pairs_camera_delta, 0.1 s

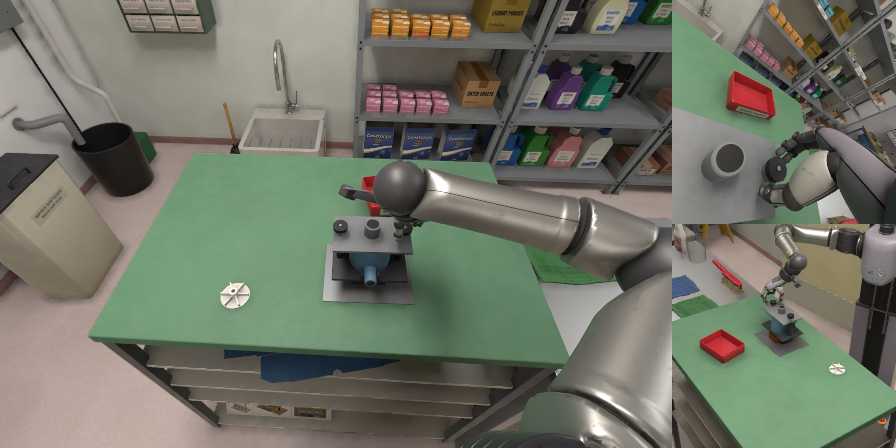R 131 8 615, 0 67 74, 59 -60 54, 37, tips 13 15 104, 20 64 105, 5 64 105, -9 34 56. Base. Head -22 48. Camera 617, 0 -67 -74

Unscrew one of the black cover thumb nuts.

position x=-1 y=+0 z=+0 grip=-9 thumb thumb_x=+0 thumb_y=+5 thumb_z=+0 index index_x=+0 index_y=-5 index_z=+0 middle middle_x=+0 middle_y=-4 middle_z=+0 ring ring_x=+0 ring_y=+0 ring_z=+0 | base forward=+0 left=+0 turn_left=+0.0
